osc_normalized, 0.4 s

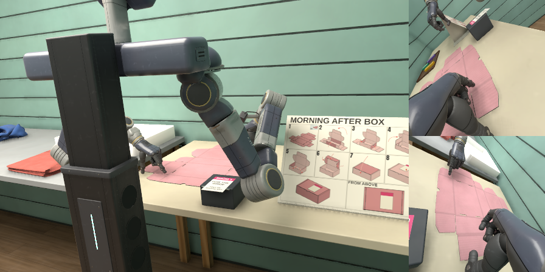R 402 -213 133, 3 8 -100, 56 82 8, 28, tips 16 17 106, 16 76 107, 6 44 74, -10 40 66, -21 39 60. L 408 221 23, 0 -12 -99, 3 99 -12, 72, tips 15 12 123, 15 -106 124, 6 -44 75, -10 -40 66, -21 -39 59. Base. Camera -767 -640 532, 86 44 -25, 43 -90 -8

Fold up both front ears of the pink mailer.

[-0.136, 0.182, -0.243, 0.029, -0.022, 0.422, 0.42, 0.000, 0.000, 0.000, 0.000, 0.000, 0.000, 0.000, 0.000, 0.000, 0.000, 0.000, 0.000, 0.000, 0.000, 0.000, -0.002, 0.000, 0.001, 0.000, 0.000, 0.000, -0.50, 0.000, 0.000, 0.000, 0.000, 0.000, 0.000, 0.000, 0.000, 0.000, 0.000, 0.000, 0.000, 0.000, 0.000, 0.000, 0.000, 0.000, 0.000]
